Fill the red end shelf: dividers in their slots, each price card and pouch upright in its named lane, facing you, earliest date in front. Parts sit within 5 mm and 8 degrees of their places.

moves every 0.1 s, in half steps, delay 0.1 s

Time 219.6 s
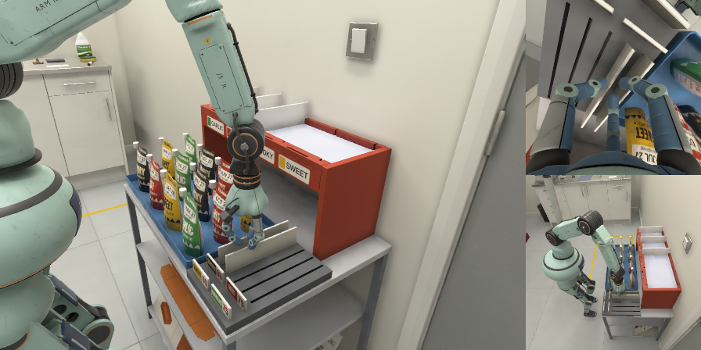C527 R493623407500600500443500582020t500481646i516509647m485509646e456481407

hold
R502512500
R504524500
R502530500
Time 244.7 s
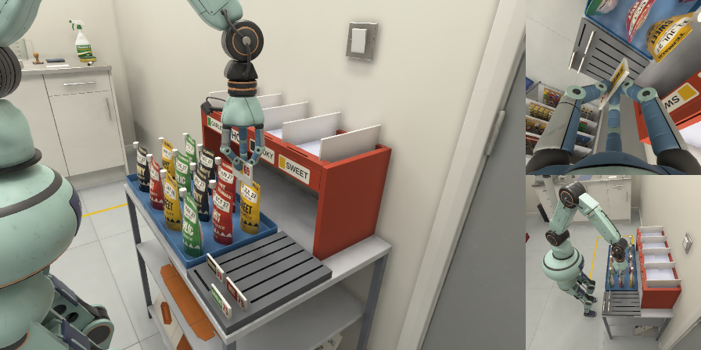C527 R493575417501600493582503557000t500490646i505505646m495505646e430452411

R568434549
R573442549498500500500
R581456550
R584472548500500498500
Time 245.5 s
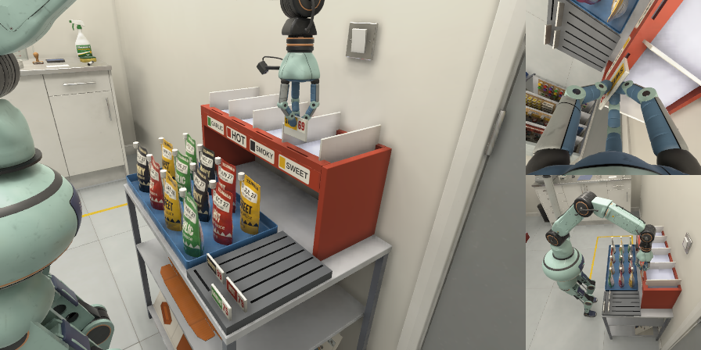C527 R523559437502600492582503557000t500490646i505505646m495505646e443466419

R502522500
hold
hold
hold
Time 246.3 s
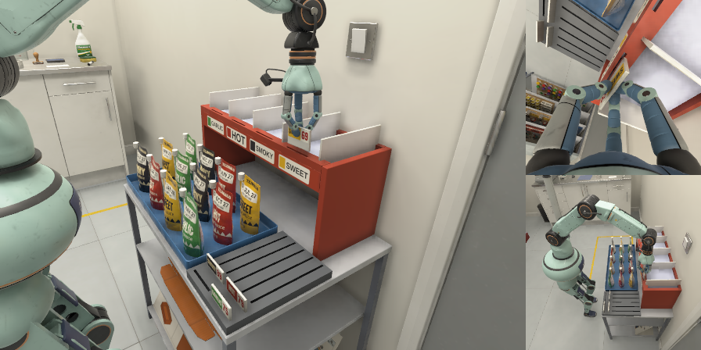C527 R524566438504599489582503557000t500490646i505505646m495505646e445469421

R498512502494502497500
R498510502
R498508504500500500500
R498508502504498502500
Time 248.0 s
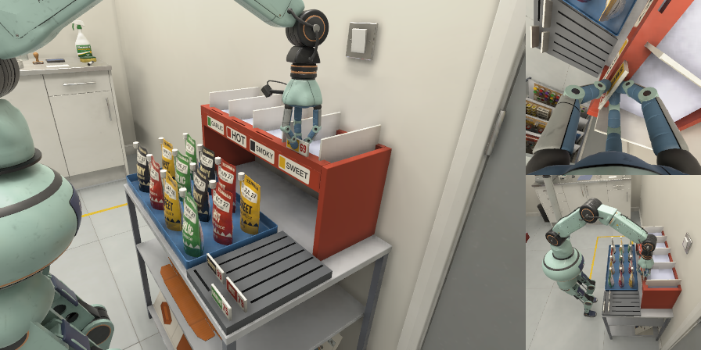C527 R524573438500600493582504556005t500487647i507506647m493506646e448473420

Rt500492499i508503500m492503500
Rt500497500m494502501
R500496500
R500484500t500502501
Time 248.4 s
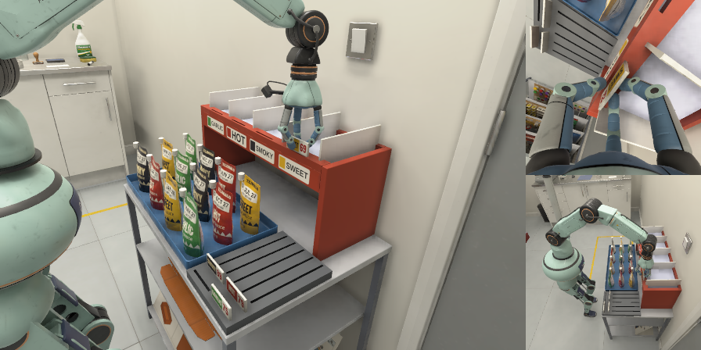C527 R524573438500600493582504556020t500479646i514509646m486509646e448473420

R500470498m499500500
R499466492t500501500
R496468481
R484476456
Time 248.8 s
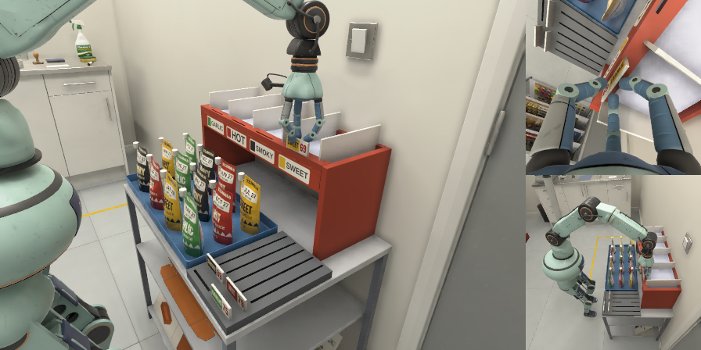C527 R524568437500600493582504556021t500481647i516509646m484509646e447471420

R472486433
R460510420502500500500
R454536417
R454554421502500500500
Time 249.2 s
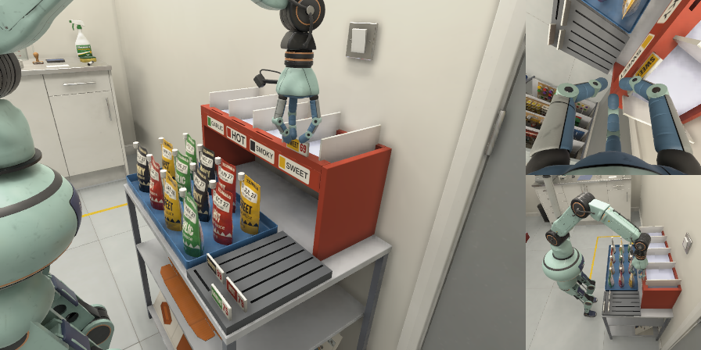C527 R518566424500600494582503557020t500482646i516509646m484509646e442463413

R453564425502500500500
R453568431502500500500
R452572435502500500500
R454574437502500500500
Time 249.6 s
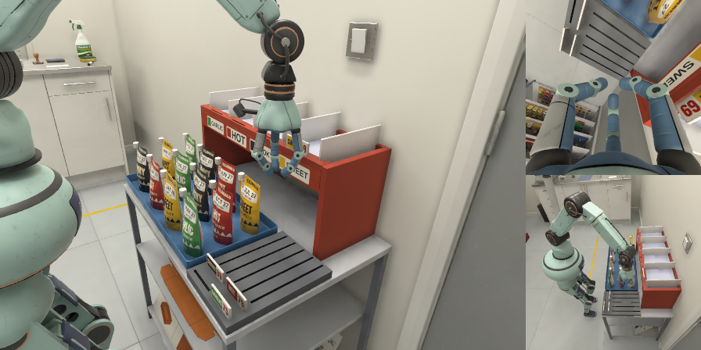C527 R508579407500600496582502557020t500482646i516509646m484509646e441460406

R454576437
R454578437502500500500
R454578439
R456580439502500500500
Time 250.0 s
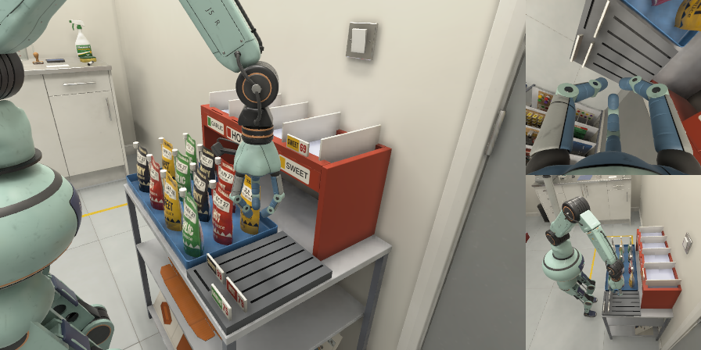C527 R498596393500600498582501557020t500482646i516509646m484509646e445464399

R456580441
R457578444502500500500
R457576446
R466564456
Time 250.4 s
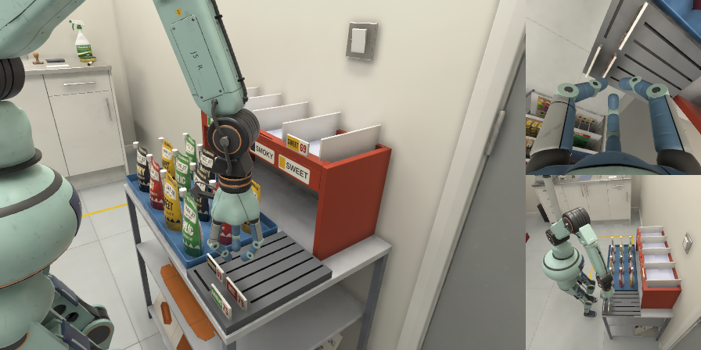C527 R488613380500600500582500557020t500482646i516509646m484509646e451472390

R475550469
R487538485
R496530496
R500516500
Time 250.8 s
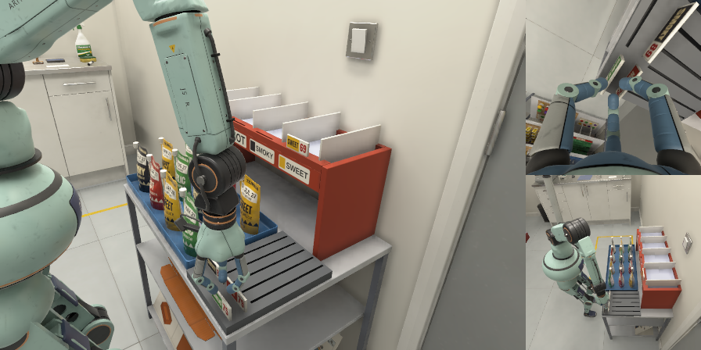C527 R482625373500600500582500557020t500482646i516509646m484509646e455480384

hold
hold
R500514500498498500500
R498528500
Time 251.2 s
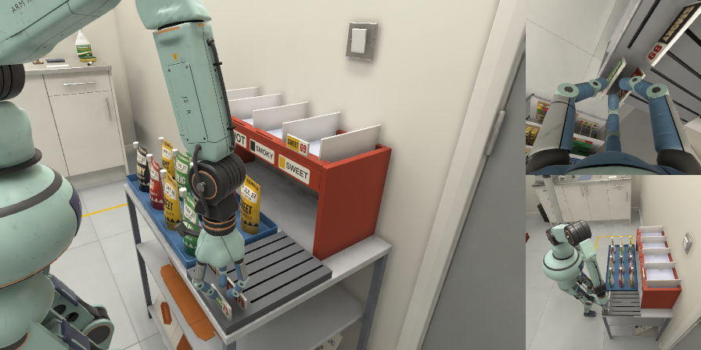C527 R482627373500600500582500557020t500482646i516509646m484509646e456482384

R498530500
R500526500498500500500
R500516500
hold
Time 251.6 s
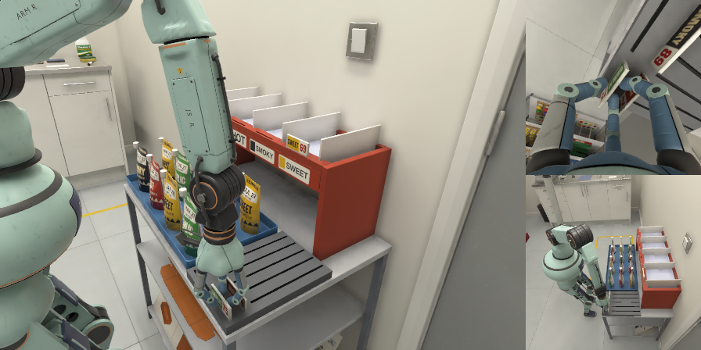C527 R482633373500600498582501558020t500482646i516509646m484509646e459487384

R500500502
hold
R500500500t500505500i497498500m504498500
hold
Ri497498500m504498500
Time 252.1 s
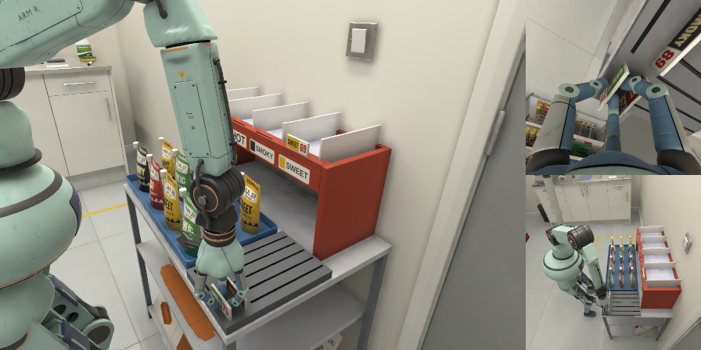C527 R482634373500600498582501558017t500484647i515509646m485508646e459488384

Rt500505500i496498500m504498500
Rt500505500i496498500m504498500
Rt500505500m504497500
Rt500499500i496497500m500499500
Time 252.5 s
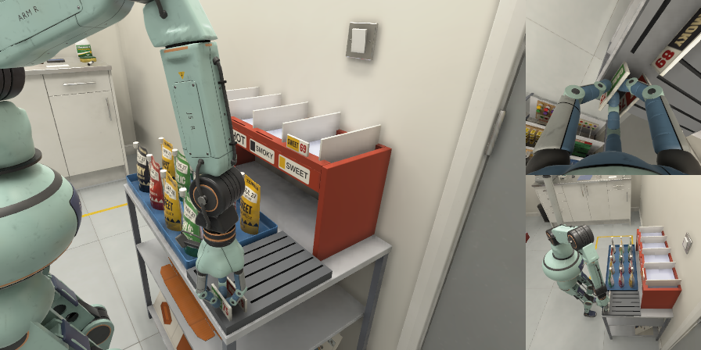C527 R482634373500600498582501558009t500489647i511507647m489507647e459488384

Ri496497500
Ri495496499
Ri495496499
Rt500505498i496497497m504497498
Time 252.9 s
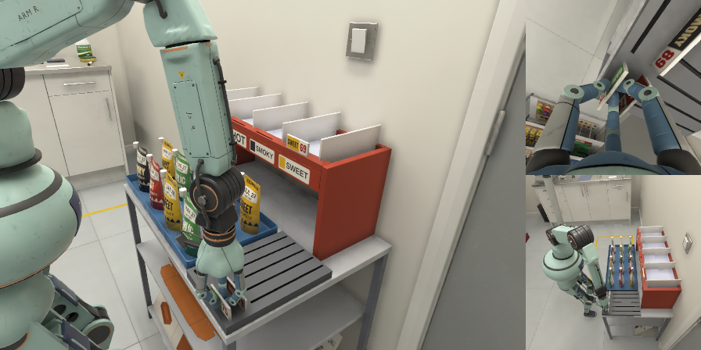C527 R482634373500600498582501558008t500486647i508505647m489506647e459487384

Rt500512494i488492491m514492492
Rt500519489i480488484m521488485
Rt500520488i479486483m521487484
R500498500t500519489m520488485
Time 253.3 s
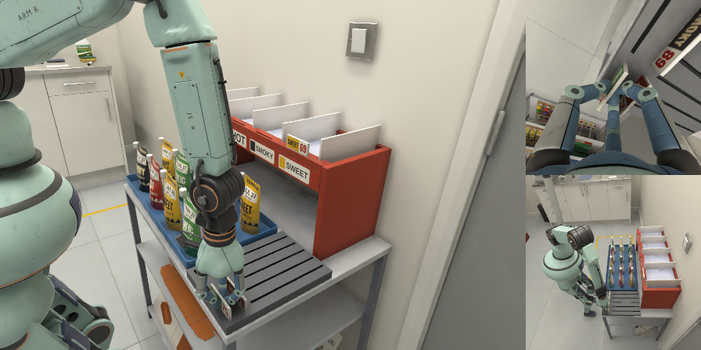C527 R482634373500600498582501558001t500489646i505504645m493504645e459488384

R500484500
R500468502498500502500
R499464506
R501464514500500500500
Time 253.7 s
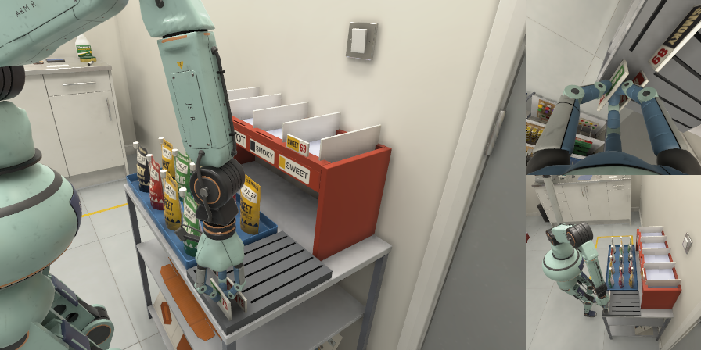C527 R482629373499600497582502558001t500489646i504504645m494504645e458484385

R497454532
R495442548
R494432564
R493428572500500500500
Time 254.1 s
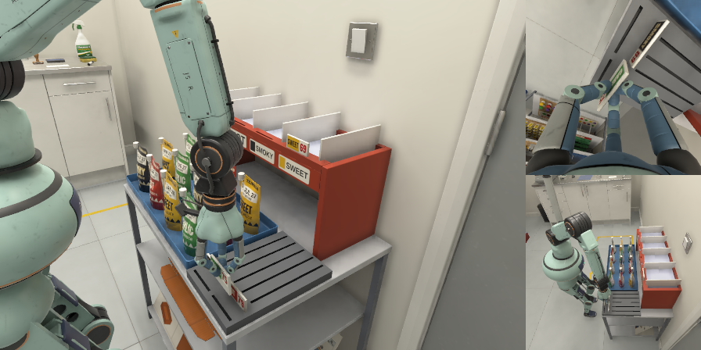C527 R481618382500600497582502558001t500489646i504504645m494504645e453475390

R495426576
R494426578500500500500
R492428580
R492430582498500500500
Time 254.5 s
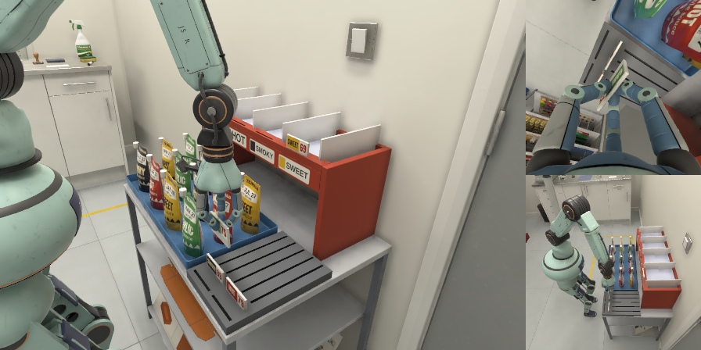C527 R480601399500600497582502558001t500489646i504504645m494504645e443462402

R492434582
R494436586
R494440586500500500500
R491440590498500500500
